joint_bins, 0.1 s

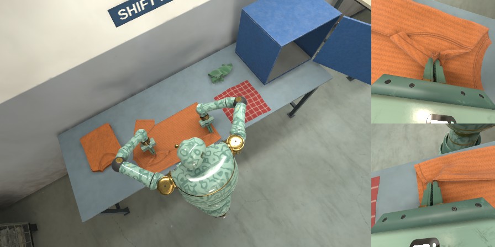R joints 96 46 -108 106 153 -112 93, 337 -220 32, -67 0 -74, 0 100 0, 3. L joints -65 138 51 99 149 -95 72, 414 254 38, -49 -1 -87, 0 100 -1, 4. Torso joints 245. Base. Camera -137 81 1547, 39 -10 -92, -48 -87 -11

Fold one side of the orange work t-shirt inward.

128 128 128 128 128 128 128 6 127 130 128 123 130 127 126 3 128 128 128 128
